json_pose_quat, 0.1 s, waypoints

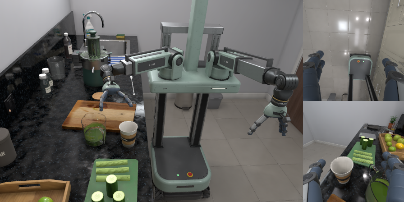R 487 -496 198, 91 26 -32, 30 -95 10, 126, tips 0 -73 145, 12 72 146, -12 72 147. L 683 170 184, 0 0 -100, 0 -100 0, 126, tips 0 75 145, 12 -74 147, -12 -74 147. Camera 1415 -429 797, -85 9 -52, 8 100 5
{"right": {"position": [0.487, -0.496, 0.198], "rotation": [0.049, -0.797, -0.154, -0.582], "gripper": 0.126, "thumb": [0.000, -0.073, 0.145], "index": [0.012, 0.072, 0.146], "middle": [-0.012, 0.072, 0.147]}, "left": {"position": [0.683, 0.170, 0.184], "rotation": [0.000, -1.000, 0.000, 0.000], "gripper": 0.126, "thumb": [0.000, 0.075, 0.145], "index": [0.012, -0.074, 0.147], "middle": [-0.012, -0.074, 0.147]}}

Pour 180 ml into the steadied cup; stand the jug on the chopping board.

{"right": {"position": [0.493, -0.463, 0.163], "rotation": [0.106, -0.802, -0.164, -0.565], "thumb": [0.000, -0.075, 0.145], "middle": [-0.012, 0.073, 0.147]}, "left": {"position": [0.683, 0.169, 0.184]}}
